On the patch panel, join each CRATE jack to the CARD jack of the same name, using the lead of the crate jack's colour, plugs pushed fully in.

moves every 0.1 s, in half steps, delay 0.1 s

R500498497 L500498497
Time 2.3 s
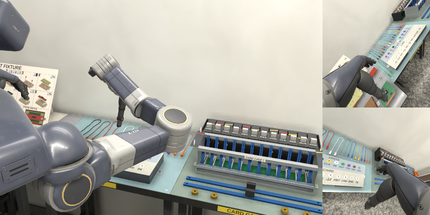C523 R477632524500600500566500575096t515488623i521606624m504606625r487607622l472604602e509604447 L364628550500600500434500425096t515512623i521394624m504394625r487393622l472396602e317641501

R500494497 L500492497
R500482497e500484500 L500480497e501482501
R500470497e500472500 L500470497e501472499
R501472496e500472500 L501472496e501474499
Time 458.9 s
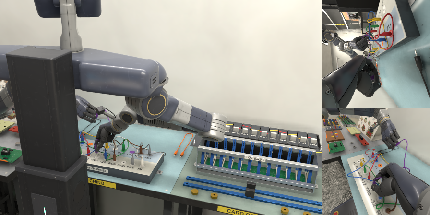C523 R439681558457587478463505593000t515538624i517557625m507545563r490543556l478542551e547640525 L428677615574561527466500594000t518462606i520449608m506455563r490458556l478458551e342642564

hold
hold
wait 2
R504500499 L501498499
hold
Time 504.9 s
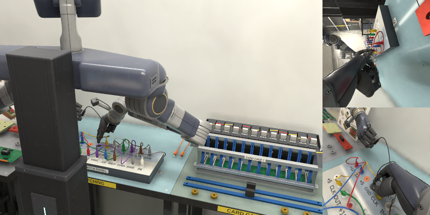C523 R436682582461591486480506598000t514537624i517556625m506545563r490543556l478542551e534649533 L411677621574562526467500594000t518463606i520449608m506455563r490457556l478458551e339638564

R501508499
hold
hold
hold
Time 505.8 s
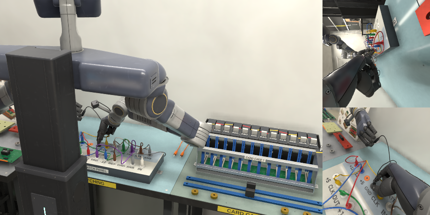C523 R436685582460591486480506598000t514537624i516556625m506545563r490543556l478542551e534650531 L411677621574562526467500594000t518463606i520449608m506455563r490457556l478458551e339638564

R503522497
R503524497
R503518497
R501520496
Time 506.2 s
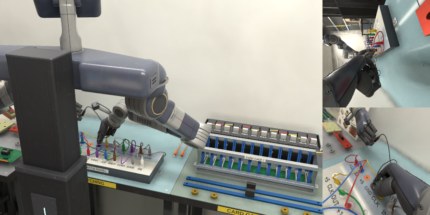C523 R436686582460591486480506598000t514536624i516555625m506545563r490543556l478542551e534651530 L411677621574562526467500594000t518463606i520449608m506455563r490457556l478458551e339638564

hold
hold
R501510499499500499500
R503502497500500500500t504527488i505474487m500500502r500500502l500499501
R503502497t502508497i501494497m500499507r500499503l500499503e503496500
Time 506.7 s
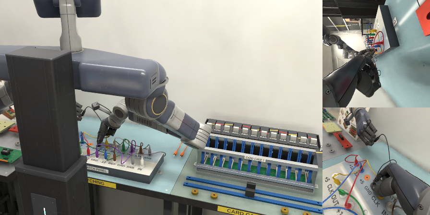C523 R436686582460590487480505598000t514536624i516555625m506545563r490543556l478542551e534651530 L411677621574562526467500594000t518463606i520449608m506455563r490457556l478458551e339638564

R501502499t501493500i499509500r500498508l501497506
Rt501492500i499511500m500499509r500499505l501498507
Rt501491500i498512500l501499505
Rt500495500i499506500r500500502
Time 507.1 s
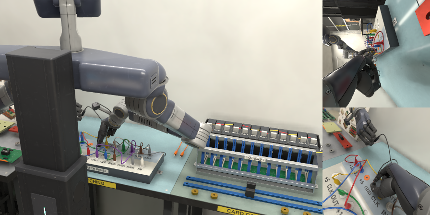C523 R437686582460590487480505598003t515533624i516558625m507544569r490541561l478539555e534650530 L411677621574562526467500594000t518463606i520449608m506455563r490457556l478458551e339638564

Rt500499500i499501500r500500502l501500501
hold
R501496496i500499500r500500502l500500501 Lt502496499i500505496
R506482497
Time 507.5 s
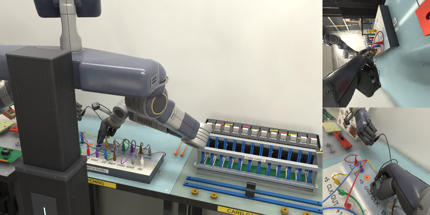C523 R437686582460591487480505598012t515527624i515566625m507543574r490541564l479539559e534650530 L411677621574562526467500594000t518463606i520449608m506455563r490457556l478458551e339638564

R511464500
R521446501r500499501
R531432506e525464511
R537422520499502504500e528458514
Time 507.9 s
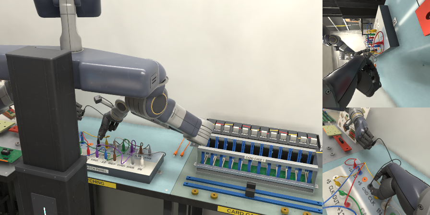C523 R440677582460591487480505598012t515528624i515566625m507543574r490540566l478539560e536648531 L411677621574562526467500594000t519463607i520449608m506455563r490457556l478458551e339638564

R532426535497504508500e523462514
R507452561493504518500e499480521
R480480582489506525500e474498528
R464498592489508528500e460506534
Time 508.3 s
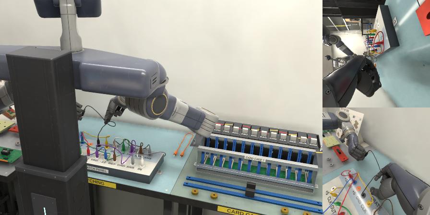C523 R443664593451586484482507598012t515528624i515566625m507543574r490540566l478539560e540640535 L411677621574562526467500594000t519463607i520449608m506455563r490457556l478458551e339638564

R460504590489508528500
R460508588490508527500
R460510585490510527500
R459518569491508523500
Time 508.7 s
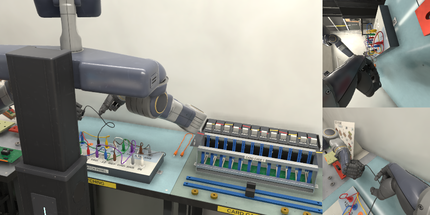C523 R434665613433572480485513598012t515528624i515566625m507543574r490540566l478539560e530641543 L411677621574562526467500594000t519463607i520449608m506455563r490457556l478458551e339638564

R455528551494506517500
R453538527499504510500e458508517
R455538505
R459522496
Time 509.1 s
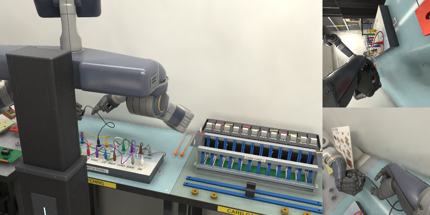C523 R424671623425564480487516598012t515528624i515566625m507543574r490540566l478539560e519643548 L411677621574562526467500594000t519463607i520449608m506455563r490457556l478458551e339638564

R462502496
R467490496
R473486496
R484488496
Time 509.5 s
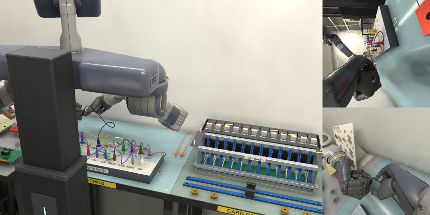C523 R415671623425564480487515598012t515528624i515566625m507543574r490540566l478539560e514643551 L411677621574562526467500594000t519463607i520449608m506455563r490457556l478458551e339638564

hold
Lt500496497
hold
hold
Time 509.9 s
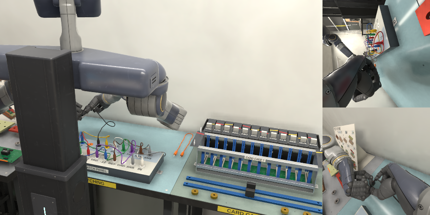C523 R414670622425564480487515598012t515528624i515566625m507543574r490540566l478539560e513642552 L411677621574562526467500594000t519463606i520449608m506455563r490457556l478458551e339638564

hold
R500498497
R499496496
hold
hold
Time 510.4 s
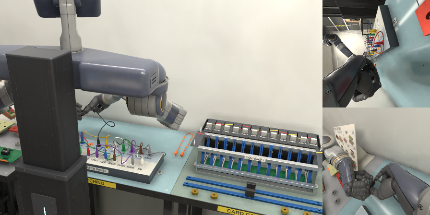C523 R414670622425564480487515598012t515528624i515566625m507543574r490540566l478539560e513642552 L411677621574562526467500594000t519463606i520449607m506455563r490457556l478458551e339638564

R500498497
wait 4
R500498497t500504500i500496500
R497498497
Rt500504500
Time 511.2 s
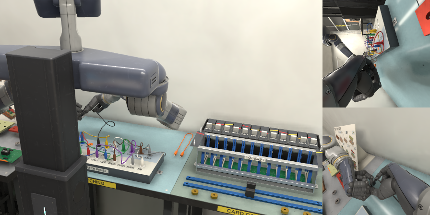C523 R413670622425564480487515598010t515529624i515564625m507543574r490540566l478539560e512642552 L411677621574562526467500594000t519463606i520449607m506455563r490457556l478458551e339638564

Rt500503500i501496500
Rt500503500i501496500
Rt500503500
Rt499500500i500499500
